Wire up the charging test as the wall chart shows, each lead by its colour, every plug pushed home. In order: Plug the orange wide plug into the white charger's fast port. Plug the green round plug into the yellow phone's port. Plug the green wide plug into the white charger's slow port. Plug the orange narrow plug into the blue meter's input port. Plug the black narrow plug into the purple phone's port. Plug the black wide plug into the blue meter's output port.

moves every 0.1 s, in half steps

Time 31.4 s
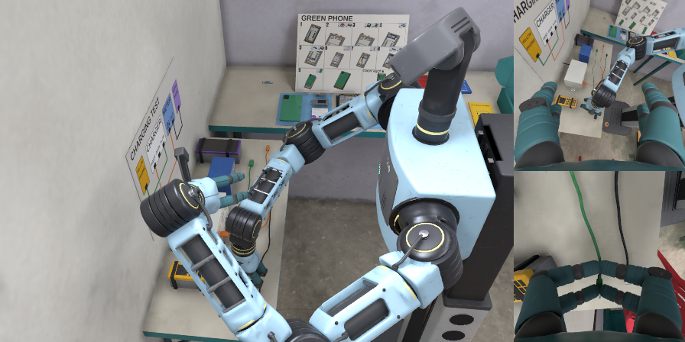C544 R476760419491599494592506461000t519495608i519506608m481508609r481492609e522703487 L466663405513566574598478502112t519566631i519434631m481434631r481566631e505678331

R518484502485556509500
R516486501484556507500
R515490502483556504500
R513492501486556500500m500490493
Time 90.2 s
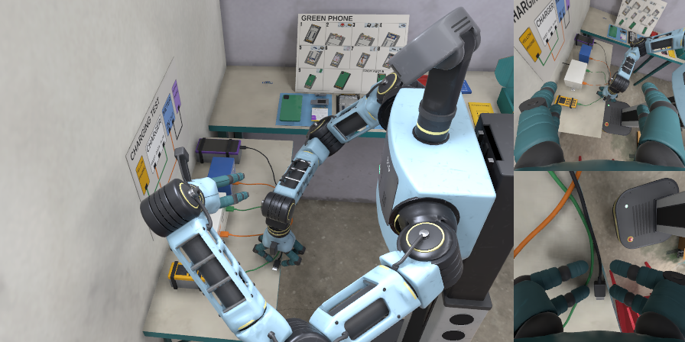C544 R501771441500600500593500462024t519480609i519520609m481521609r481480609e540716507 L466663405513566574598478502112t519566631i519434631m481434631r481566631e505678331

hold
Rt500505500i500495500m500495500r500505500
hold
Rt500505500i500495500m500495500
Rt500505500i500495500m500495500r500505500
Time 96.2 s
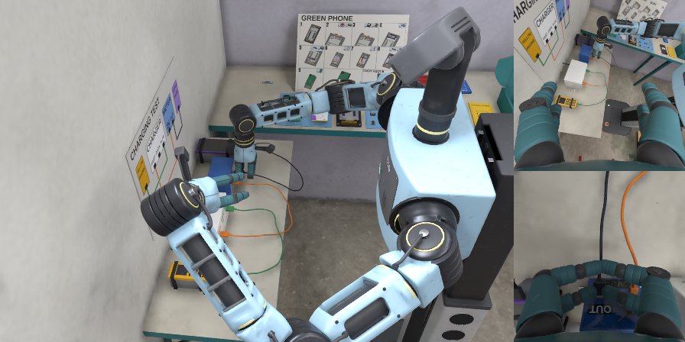C544 R479759517500600500486500401000t519497608i519506610m481511608r481489608e554702535 L466663406513566574598478502112t519566631i519434631m481434631r481566631e505678331

R490500501
R489500503
R486500503
R486500503
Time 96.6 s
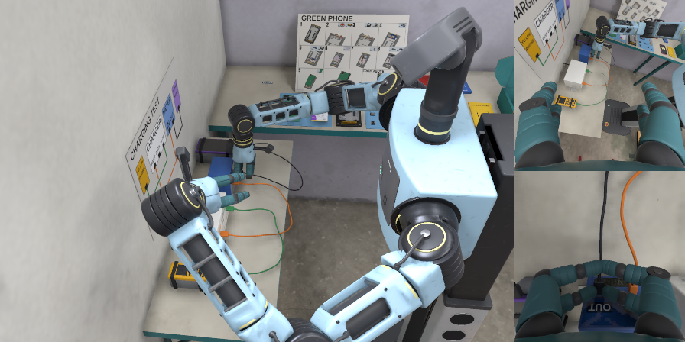C544 R478759517500600500486500401000t519497608i519506610m481511608r481489608e552702534 L467663406513566574598478502112t519566631i519434631m481434631r481566631e505678331

R483500504
R483500504
hold
hold
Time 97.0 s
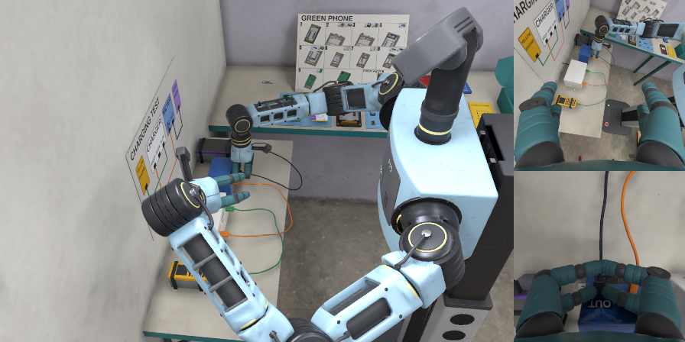C544 R477759517500600500486500401000t519497608i519506610m481511608r481489608e551702533 L467663406513566574598478502112t519566631i519434631m481434631r481566631e505678331

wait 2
R496500502
R499500502
R502500501
R504500500
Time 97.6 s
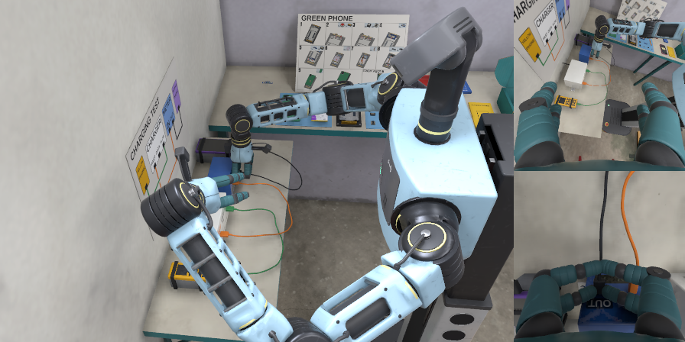C544 R476759517500600500486500401000t519497608i519506610m481511608r481489608e551702534 L466663406513566574598478502112t519566631i519434631m481434631r481566631e505678331

hold
hold
hold
Rt500512488i500480478m500482482r500518482
Rt500501495i500491489m500491491r500509491
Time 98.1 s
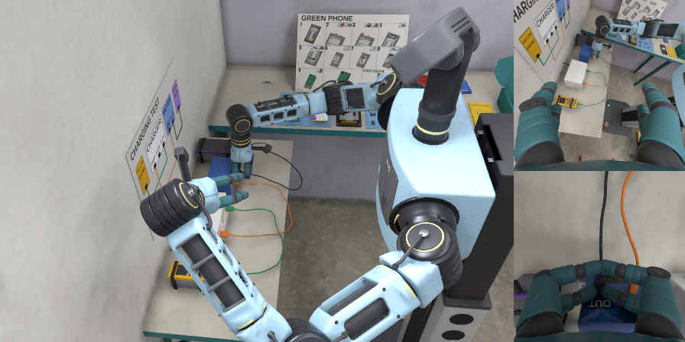C544 R477759517500600500486500401000t519497608i519506610m481511608r481489608e552702534 L466663406513566574598478502112t519566631i519434631m481434631r481566631e505678331

Rt500489500i500507497m500503499r500497499
Rt500487501i500513500m500508501r500492501
Rt500487502i500513501m500509501r500491501
Rm500507502r500493502
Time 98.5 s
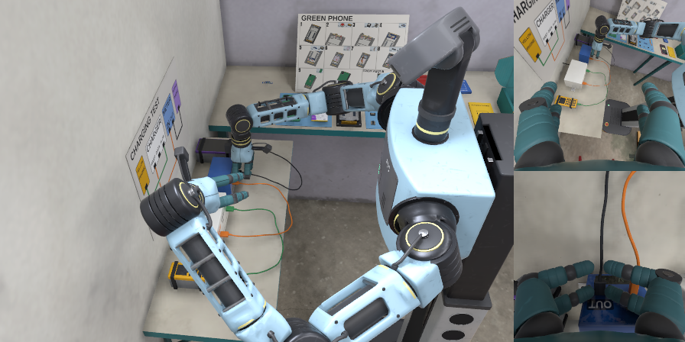C544 R477759517500600500486500401014t519485609i519515609m481516608r481484608e552702534 L466663406513566574598478502112t519566631i519434631m481434631r481566631e505678331

Rr500497501
hold
R510488499501500503500
R524466496503500507500
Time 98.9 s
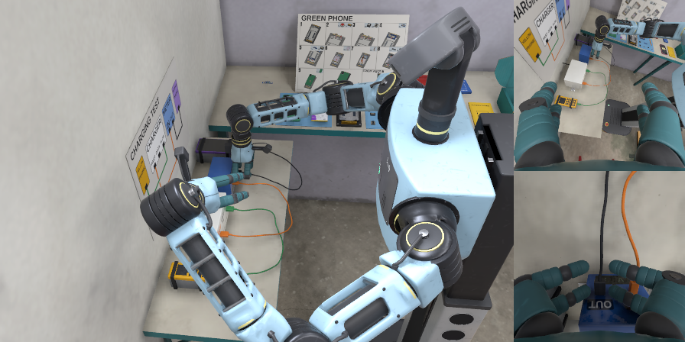C544 R477758517500600500486500401022t519481609i519519609m481519609r481481609e552702534 L466663406513566574598478502112t519566631i519434631m481434631r481566631e505678331

R543452496507500519500t500491503i500509503m500509503r500491503
R563448494512500531500t500483510i500519511m500519511r500481511
R578454492516500543500
R586458490517500548500t500488507
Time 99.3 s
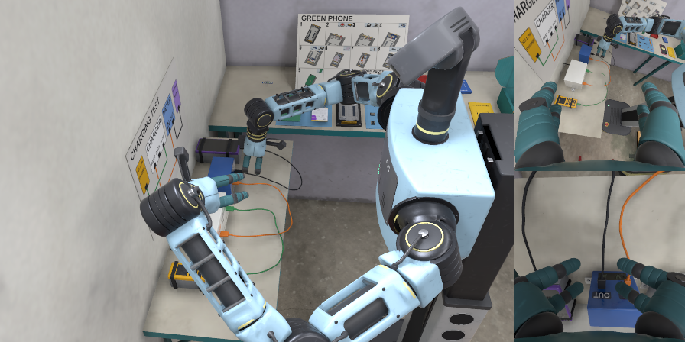C544 R486750517483598507486505401049t519467617i519532617m481533617r481467617e566696543 L466663406513566574598478502112t519566631i519434631m481434631r481566631e505678331

R592452484514498542500t500495503
R594440481
R591432481501498503500
R585436484495500485500
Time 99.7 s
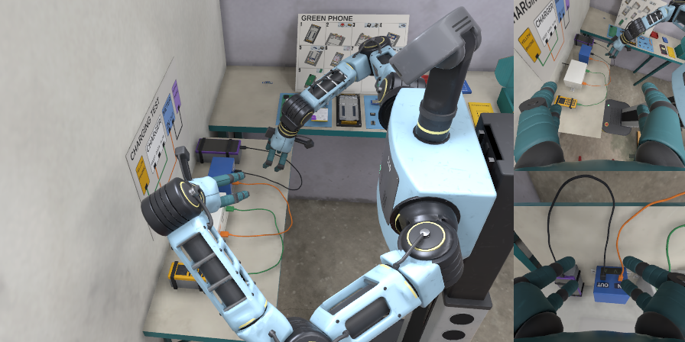C544 R501741514466593513485509401059t519462620i519537620m481538620r481462620e580674551 L466663406513566574598478502112t519566631i519434631m481434631r481566631e505678331

R571448488491500476500
R555460491490500475500
R538474495494500480500
R522486499496500488500
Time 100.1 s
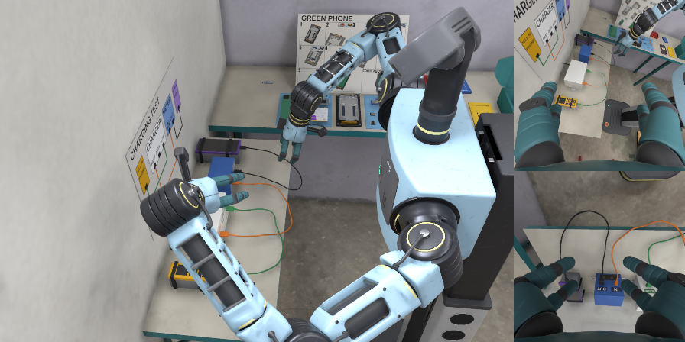C544 R511733512478597509486506401059t519462620i519537620m481538620r481462620e583660551 L466663406513566574598478502112t519566631i519434631m481434631r481566631e505678331

R510494499
hold
hold
hold
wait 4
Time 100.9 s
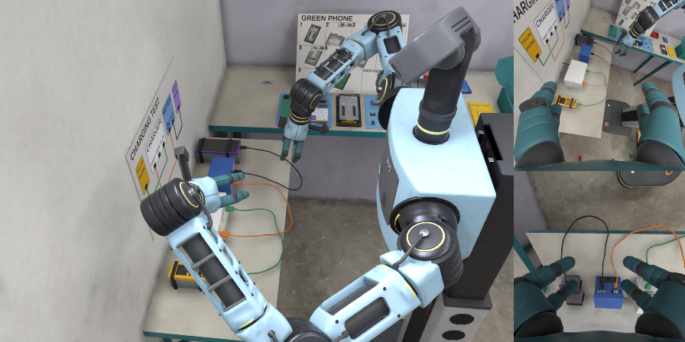C544 R512732512480598508486506401059t519462620i519537620m481538620r481462620e583660551 L466663406513566574598478502112t519566631i519434631m481434631r481566631e505678331

hold
R504498498
hold
hold
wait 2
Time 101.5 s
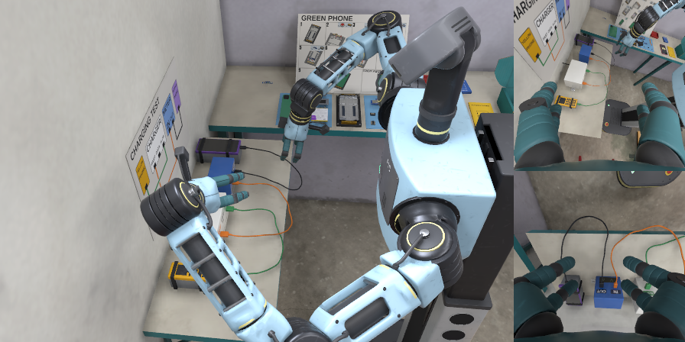C544 R513732512480598508486506401059t519462620i519537620m481538620r481462620e583659551 L466663406513566574598478502112t519566631i519434631m481434631r481566631e505678331

hold
hold
hold
hold
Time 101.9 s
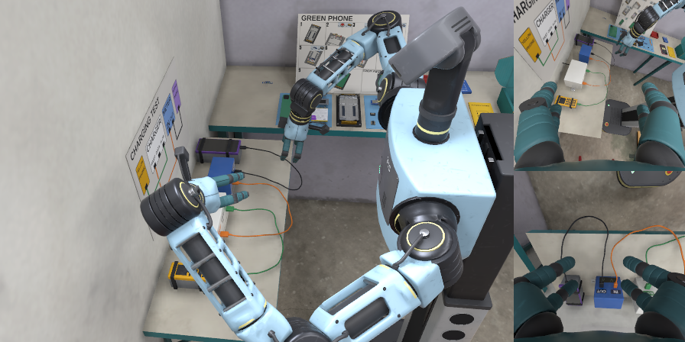C544 R512732512480598508486506401059t519462620i519537620m481538620r481462620e583659551 L466663406513566574598478502112t519566631i519434631m481434631r481566631e505678331

done
